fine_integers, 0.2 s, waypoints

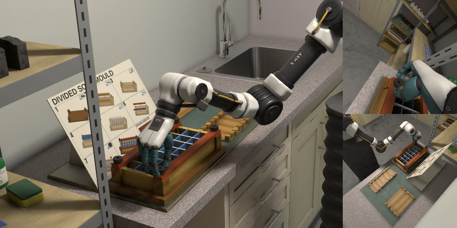R 572 -360 112, 0 -1 -100, 99 17 -1, 31, tips 15 24 124, 23 70 125, 7 70 125, -10 40 66, -22 39 60. Base. Camera 1407 627 815, -62 -68 -39, -73 69 -6
57159,-36000,11217,20224,23960,-213,3065,1534,2394,12436,2347,6953,12523,653,6965,12547,-964,4044,6601,-2158,3905,5963,0,0,0

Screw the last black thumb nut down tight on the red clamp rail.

57184,-35943,11320,13853,28195,-109,3172,1522,2393,12431,2344,6956,12521,654,6959,12545,-1043,4046,6572,-2140,3907,5974,62,18,10
